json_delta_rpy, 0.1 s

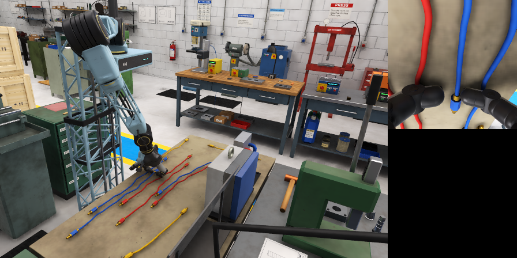R 395 -171 6, 1 36 -93, -99 14 4, 20, tips 0 -22 158, 30 125 157, 0 21 160, -30 125 157. Base. Camera 925 -1160 746, -29 87 -40, 94 34 5

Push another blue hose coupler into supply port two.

{}
